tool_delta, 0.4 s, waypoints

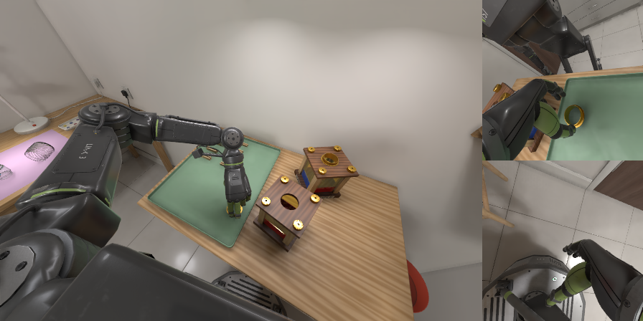R 268 978 -258, -37 77 52, 52 64 -57, 96, tips 15 -12 123, 21 106 124, 4 106 125, -13 107 122, -28 104 102. L -28 502 258, -1 100 -1, -17 1 98, 64, tips 15 -7 124, 24 -86 126, 6 -86 125, -10 -40 66, -21 -40 59. Base. Head 19 48. Camera 1423, 0 74 67, 100 0 0

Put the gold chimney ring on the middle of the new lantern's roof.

R500500500i500500500r500500500 L493503539500500500499t500499500i500500500m500499500r500500500l500500499 B500500500
